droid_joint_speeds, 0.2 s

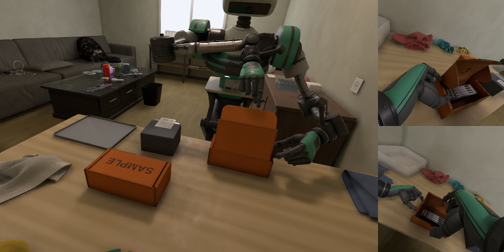R joints 93 17 -82 120 37 -95 99, 442 99 203, 20 20 -96, 98 1 21, 56, tips 15 -2 124, 15 94 126, 6 44 74, -10 40 66, -21 39 60. L joints 13 36 -2 102 87 -54 13, 526 181 78, -2 -86 -51, -100 5 -5, 27, tips 16 -18 124, 15 -76 126, 6 -44 74, -10 -40 66, -21 -39 59. Torso joints 214. Base. Camera 1093 17 412, -86 -19 -46, -26 96 8

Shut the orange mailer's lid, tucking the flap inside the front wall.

[0.12, -0.02, 0.30, -0.64, 0.46, 0.28, -0.55, 0.42, 0.000, 0.000, 0.000, 0.000, 0.000, 0.000, 0.000, 0.000, 0.000, 0.000, 0.000, 0.000, 0.000, 0.000, 0.000, 0.00, -0.06, -0.05, -0.12, 0.01, 0.04, -0.13, 0.72, 0.000, 0.000, 0.000, 0.000, 0.000, 0.000, 0.000, 0.000, 0.000, 0.000, 0.000, 0.000, 0.000, 0.000, 0.000, 0.001, 0.000, 0.000, 0.00]
